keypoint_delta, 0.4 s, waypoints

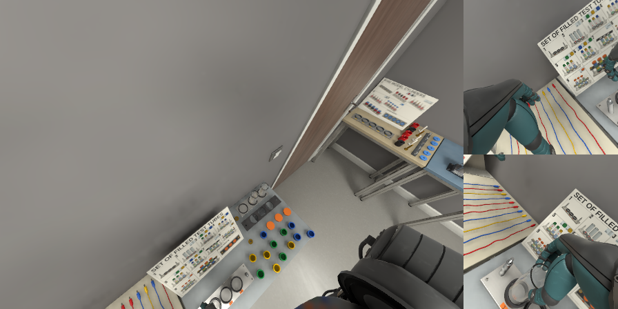R -83 919 -196, 0 100 1, -84 0 54, 43, tips 15 17 124, 24 74 126, 7 75 125, -10 43 56. L -247 814 -354, 0 100 0, 59 0 -81, 96, tips 15 12 123, 21 -106 124, 4 -106 125, -13 -107 122. Base. Camera 1057, 0 83 56, 100 0 0

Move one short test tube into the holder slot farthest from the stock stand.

R500504500488500508513501491t502513498i499492499m499493498r500500500 L500500500m500500500 B500500500
